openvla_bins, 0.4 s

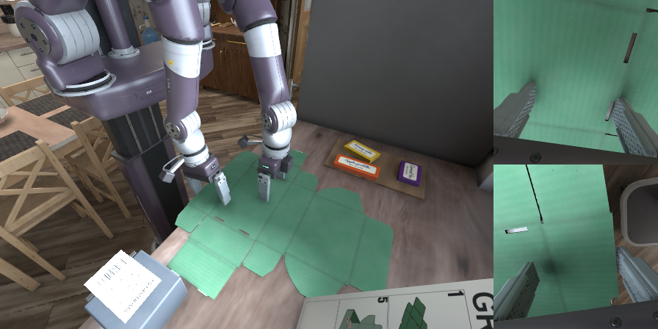R -100 85 638, 21 80 56, -83 -16 54, 94. L 75 59 660, 1 75 66, 53 -57 63, 93. Base. Camera 497, -2 -75 -66

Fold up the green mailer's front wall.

138 119 112 128 127 128 255 125 127 129 128 128 128 252 128 128 128
